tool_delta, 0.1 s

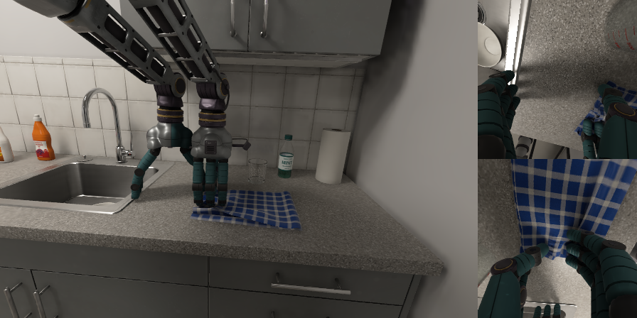R -78 330 660, 0 100 0, 6 0 -100, 42, tips 0 -36 230, 37 34 234, 0 34 233, -37 34 233. L -231 330 712, -4 100 0, 97 4 26, 201, tips 0 116 232, 37 -113 235, 0 -112 235, -37 -113 235. Camera 1271, 1 29 96, 100 -4 0

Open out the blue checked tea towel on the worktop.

R500508503499500500501t500499501i500500500m500500500r500500500 L499498503503500500497t500497501i500500500m500500500r500500500
